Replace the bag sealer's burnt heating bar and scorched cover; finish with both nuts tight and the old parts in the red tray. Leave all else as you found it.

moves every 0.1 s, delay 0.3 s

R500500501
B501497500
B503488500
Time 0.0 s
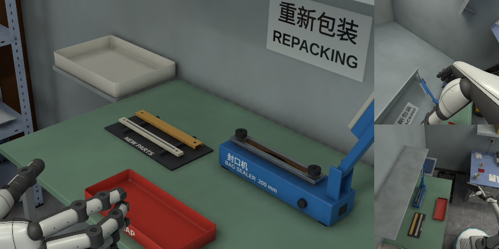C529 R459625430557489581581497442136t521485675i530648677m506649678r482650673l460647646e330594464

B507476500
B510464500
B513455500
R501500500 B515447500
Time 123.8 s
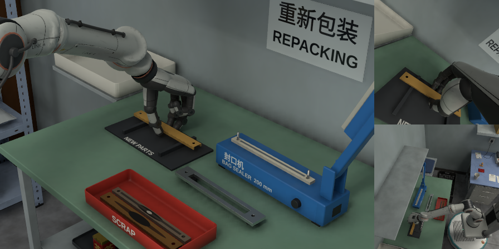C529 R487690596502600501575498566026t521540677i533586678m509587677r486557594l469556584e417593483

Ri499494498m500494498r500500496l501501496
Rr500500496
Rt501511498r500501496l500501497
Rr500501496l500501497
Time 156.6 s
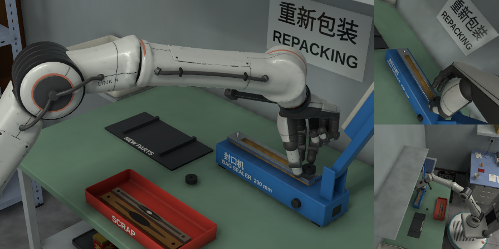C529 R561673525514599496547497588036t520536677i534594678m509594677r486557594l470555584e444597460

R526501514m499492499
R498499525m499499500
R470498524
R461497504t505505499m500501500
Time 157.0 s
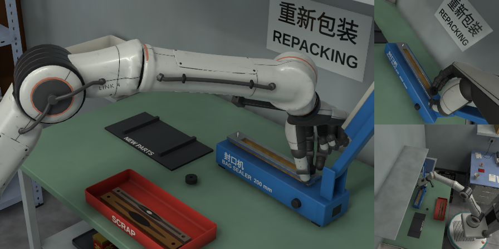C529 R569673519514599496547497588035t522539677i534595678m509595678r486557594l470555584e451602460

R470498482t506510499
R501499470t501503500
R529499477
R537501494t499499500m499493498
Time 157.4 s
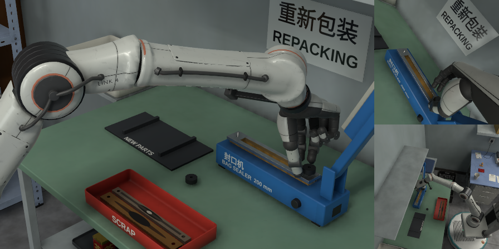C529 R559673524515599496548497588035t521538677i534594678m509594678r486557594l470555584e441595459

R525501515m499492498
R497500525m500499500
R470499524
R462497504
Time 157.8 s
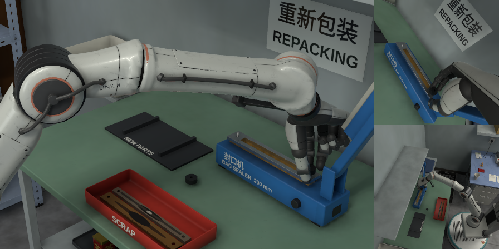C529 R567673518514599496547497588035t522539677i534596678m509595678r486557594l470555584e449600459

R470498482t506510499
R500498470t502503500
R528499476t500501500
R537501494t499499500
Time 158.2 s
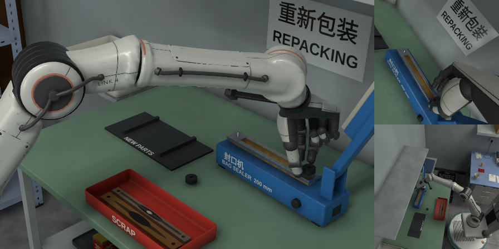C529 R559673524515599496548497588035t521538677i534594678m509594678r486557594l470555584e441595459

R526501514m499492498
R497500525m500498499
R470498523m500500499
R462497504t505505500m500501500
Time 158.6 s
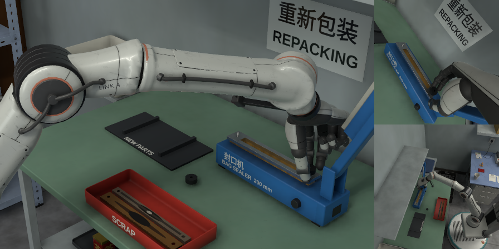C529 R567673518514599496547497588035t522539677i534596678m509595678r486557594l470555584e449600459

R471498482t506509499
R500499470t502503500
R528499477t500500499
R537501495t499499500m499493498
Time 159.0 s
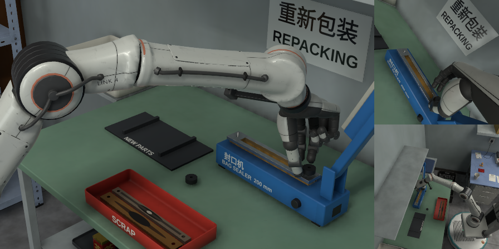C529 R561673525514599496547497588036t520537677i534594678m509594677r486557594l470555584e444597460

R527501514m499491498
R498500525m500498500
R470498523
R461497504t505505500m500501500
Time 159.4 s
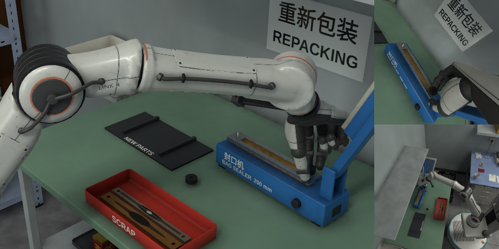C529 R569673519514599496547497588035t521539676i534595678m509595678r486557594l470555584e451602460

R470498482t506509499m500501500
R501499471t501503500
R529499476t500501500
R538502494t499499500
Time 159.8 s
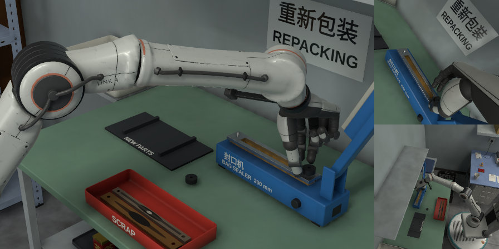C529 R561673525514599496547497588036t520537677i534594678m509594678r486557594l470555584e444597460

R526501514m499492498
R497499525m500498500
R471498525m499500500
R467498511t505506499m500501500
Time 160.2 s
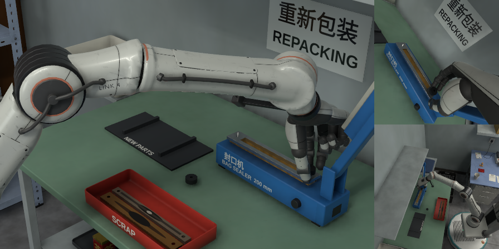C529 R569673519514599496547497588035t521539677i534595678m509595678r486557594l470555584e451602460

R481498495t506510499
R503500483t502503500
R517501482t500501500
R515502488t499499500
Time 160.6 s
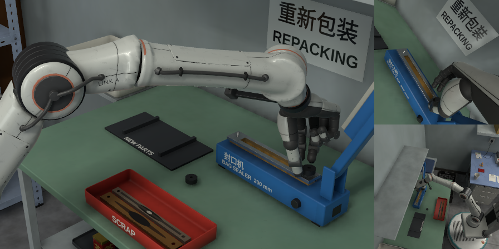C529 R561673526515599496548497588037t520536677i534594678m508594678r486557594l470555584e445598461

hold
R499499499
hold
hold
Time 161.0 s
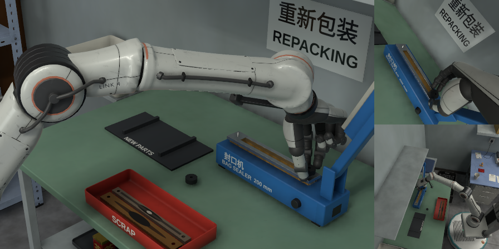C529 R565673520514599496548497588033t522539677i534594678m509594678r486557594l470555584e447599459

hold
hold
R481499498
R469498496
R492497490
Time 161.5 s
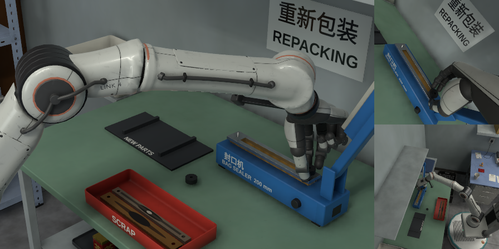C529 R566673520514599496548497588034t521539677i534594678m509594678r486557594l470555584e447599459

R526499486m500491498
R537500497m499488497
R525500516m499489497
R494499526m500499499
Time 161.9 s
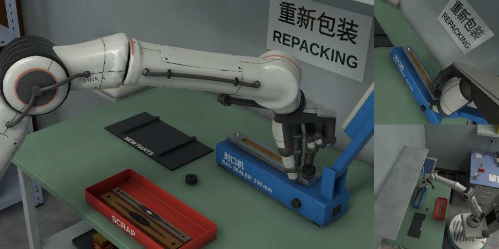C529 R561673518515599496547496588039t521539677i534594678m510604680r486557594l470555584e442595458

R469498522m500502501
R462497501t505506500m500503501
R473498480t505508499
R504498471t501502500m500501500
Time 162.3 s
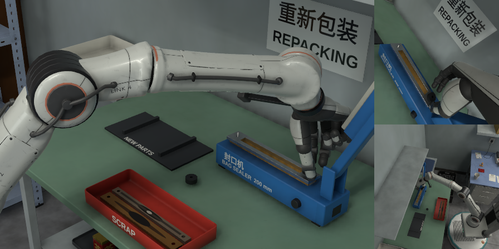C529 R564673524514599496548497588040t518532677i534594678m509592677r486557594l470555584e447599461

R530499478
R537501496t499499500m499492498
R525501516m499491498
R495499526m500498500
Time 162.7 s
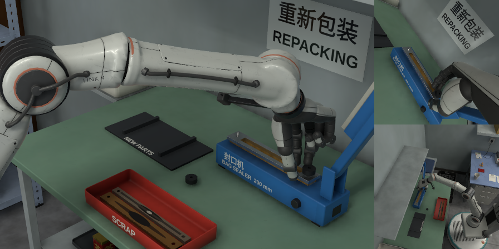C529 R561672519515599496547496588038t522539677i534594678m510603680r486557594l470555584e441595458

R469498522m500501500
R462497502t505506500
R473498480t505509499
R504498470t501502500
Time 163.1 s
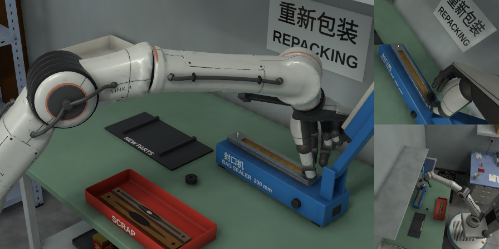C529 R567673523514599495548497588041t516531677i534594678m509593678r486557594l470555584e450602461

R530499478
R537502497m499492498
R525501516t500499500m499491498
R495499525m500498500
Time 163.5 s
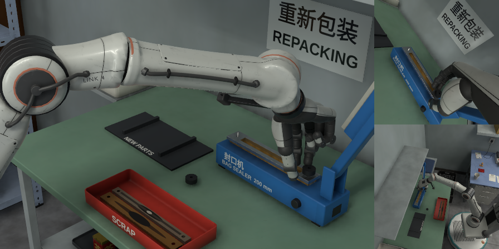C529 R561672518515599497547496588038t522540677i534594678m510603680r486557594l470555584e441595458

R469498522
R462497502t505506499m500501500
R474498481t504508499m500501500
R504498470t501502500
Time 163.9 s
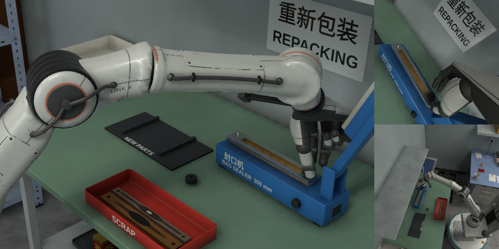C529 R567673523514599495548497588041t517532677i534594678m509593678r486557594l470555584e450602461

R530499478
R537502496t499499500
R525503516m499492498
R495500525m500499500
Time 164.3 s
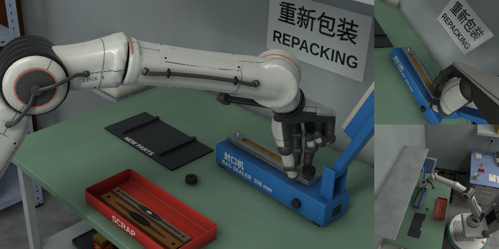C529 R561672519515599497547496588037t522540677i534594678m510602680r486557594l470555584e441595458

R469497522
R462497502
R474498480t505508499
R504499470t501502500
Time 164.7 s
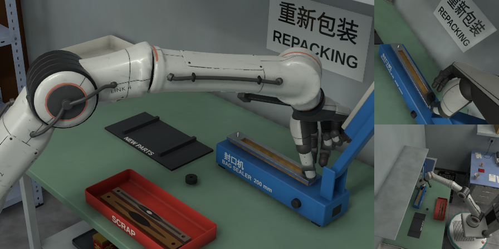C529 R564673524514599496548497588040t518532677i534594678m509594678r486557594l470555584e447599461

R530499478
R538502496
R525503516t500499500m499494498
R495501525m500499499
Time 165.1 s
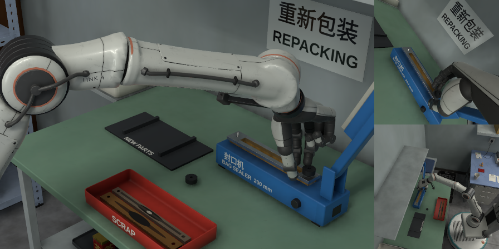C529 R561672519515599497547496588037t522539677i534594678m510601680r486557594l470555584e441595458

R469498522
R461497502t505505500
R472498481t506508499
R505498471t501502500
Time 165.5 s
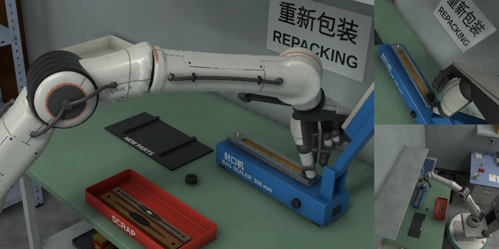C529 R567673523514599495548497588041t515532677i534594678m509594677r486557594l470555584e450602461

R531499478
R538502496
R525505516m499496500
R495502525m500499501
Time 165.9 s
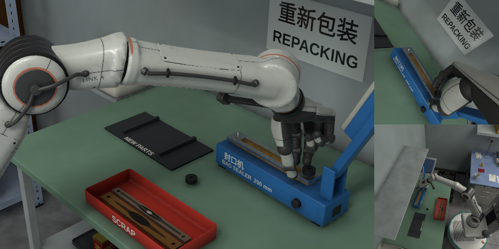C529 R564671518515599497547496588036t522539677i534595678m510597678r486557594l470555584e445597458

R470498523
R468497510m500501500
R482498495501498499500t505509499
R505500482501490500500t501502499
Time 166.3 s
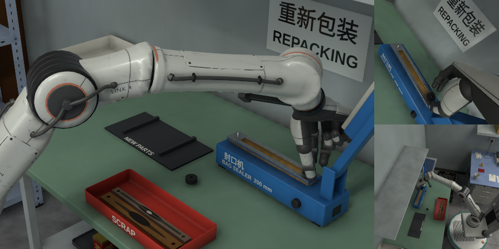C529 R567673523514599495548497588042t516531678i534594678m509594678r486557594l470555584e450602461

R518501481500483501500
R515501488500486501500t499499500
R505500495
hold
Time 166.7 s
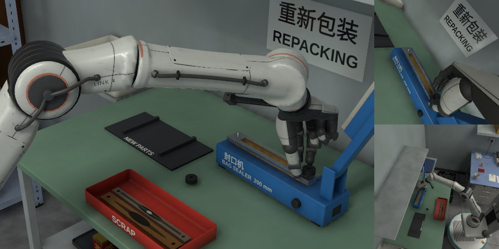C529 R563673521516599497539496592033t522540676i534594678m509595678r486557594l470555584e445597459

hold
hold
hold
hold
Rt500505500i500495500m500495500
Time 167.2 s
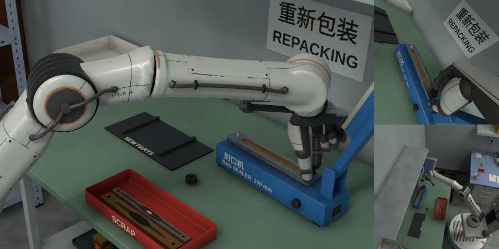C529 R566673519515599499531496595034t521539677i534594678m509595678r486557594l470555584e451602459

hold
Rt500505500i500495500m500495500
R499499500t500504500i500499500m500495500
Rt500504500m500494500
Rt500504500m500500499
Rt500508498i499494499m500496498r500500498l500500499
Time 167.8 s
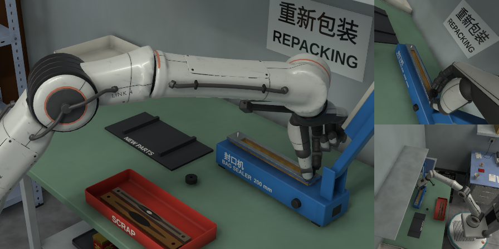C529 R566673519515599499531496595025t522544677i534590678m509590678r486557594l470555584e451602459

Rt501515495i499490497m499492496r500500496l501501496
R499499500500506500500t501513496r500500496
R499499500500515500500t502515495i498491497m500491496r500500496l501501496
R499498500500522499500m500492497r500500496l501501497
R499499500499524499500i498492498r500500496l501501497
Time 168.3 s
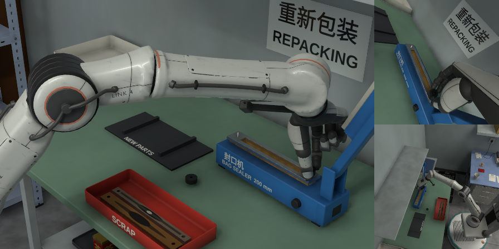C529 R566673519515599499531496595020t521547677i534589678m509588678r486557592l470556583e451602459

R499499500499519499500t504518495i498491498m499491497r500501496l500501497
R499498499499509499500t506520494i498490497r500501496l500501497
Rm500491496r499501496l500501497
Rt506521493m500490496r499501496l500501497
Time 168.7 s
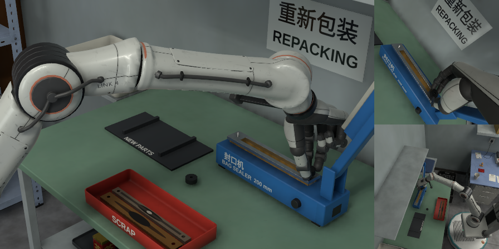C529 R565673520513599495556497583019t519547676i534588678m509587678r486557587l470557578e445598459

R499499499t506523492i498488496m500489495
Rt506523492r500502498l500501498
Rt503512497i499494498m500495498r500501500l500500499
Rt499500500i499500500m500500501r500499501l500499501
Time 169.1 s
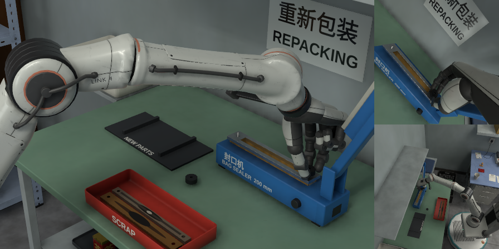C529 R565673520513599494563497578019t519547676i534588678m509587678r486558582l470559574e444597460

Rt500499500i500501500m500501500
Rt500498500i500501500m500501500l501500501
Rt500498500i500502500m500502499
Rt500497500i499503500m500503500
Rt501494500i499506500m500507500r500499503l500499502
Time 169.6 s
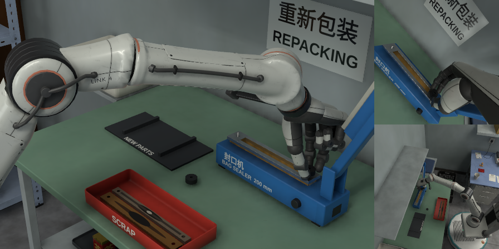C529 R565673520513599493563497578023t519545676i535590678m509589678r486558582l469558574e443596460

Ri499506500r500497504l501496504
Rt502496500i500506500m500503500r500499508l501498507
Ri501500500l501499506
R499498499500495500500i500498500r500500504l500500505
R499498499501485500500r500500503
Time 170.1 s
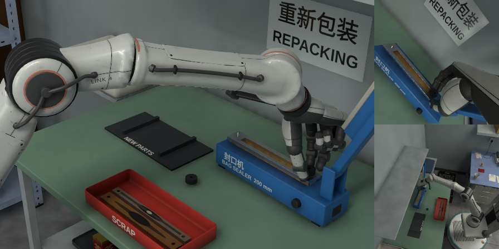C529 R565673520513599493563497578034t520540676i533595678m509595678r486556584l469557576e443597460

R499499499501478500500l500500503
R500499499501476500500r500501502
R500498498501481500500r500501502
hold
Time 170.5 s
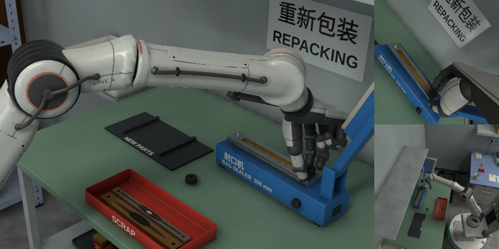C529 R565673520514599495554497584036t521538676i534595678m509595678r486556591l470555583e445598459

hold
R498499500500500501500
hold
hold
